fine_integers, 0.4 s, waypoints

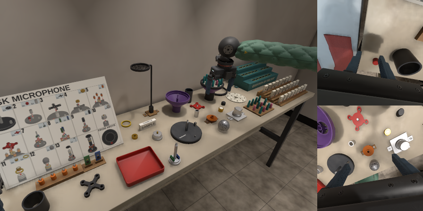R 777 -276 173, 1 0 -100, 0 -100 0, 110. L 484 605 51, -21 -5 -98, 26 -97 0, 45. Camera 104 273 587, 80 -28 -54, -31 -95 4
77661,-27562,17348,-31385,4,-86,11000,48435,60503,5051,30709,4014,-3303,4486

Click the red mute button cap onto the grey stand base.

77665,-27596,17361,-31389,13,-92,11000,45081,56865,5820,31272,-691,-3357,4486
